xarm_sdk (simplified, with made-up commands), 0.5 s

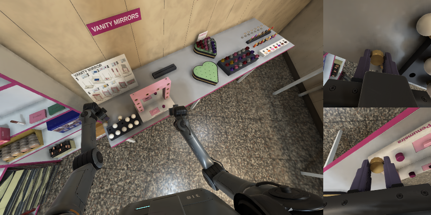R 489 -153 112, 39 0 -92, 8 100 4, 28. L 556 402 40, 0 0 -100, -81 -59 0, 28. Base. Head -10 68. Camera 216 -10 908, 37 -7 -93, -17 -98 0
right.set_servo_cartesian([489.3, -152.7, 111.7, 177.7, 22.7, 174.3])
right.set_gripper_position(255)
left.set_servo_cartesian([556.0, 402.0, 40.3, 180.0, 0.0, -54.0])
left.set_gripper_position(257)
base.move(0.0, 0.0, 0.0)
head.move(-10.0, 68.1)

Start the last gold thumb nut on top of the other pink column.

right.set_servo_cartesian([489.7, -153.1, 144.0, 177.7, 22.7, 174.3])
right.set_gripper_position(0)
left.set_servo_cartesian([556.5, 401.9, 72.5, 180.0, 0.0, -54.1])
left.set_gripper_position(0)
base.move(0.0, 0.1, 0.0)
head.move(-9.9, 68.0)
